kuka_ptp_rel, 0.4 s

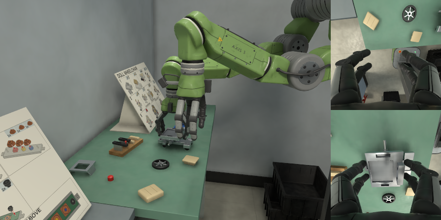R joints -32 28 38 25 144 111 -3, 549 98 853, 0 0 -100, -100 0 0, 84, tips 18 -51 147, 18 49 147, -18 49 147, -18 -51 147. L joints 27 -30 95 52 69 -158 132, 414 367 988, 0 0 -100, 0 -100 0, 70, tips 18 43 147, 18 -43 147, -18 -43 147, -18 43 147. Torso joints 736. Base. Camera 257 1018 1245, 32 -90 -29, -94 -33 -1

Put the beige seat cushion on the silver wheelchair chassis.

R: PTP_REL {A1 0.01, A2 -0.92, A3 2.94, A4 0.10, A5 -1.56, A6 3.03, A7 -1.58}
R: GRIP(87.0)
R: SET_ring({ring_x 0.0, ring_y 1.3, ring_z 0.0})
L: PTP_REL {A1 0.00, A2 -0.07, A3 0.03, A4 0.06, A5 0.00, A6 0.00, A7 0.00}
L: GRIP(70.6)
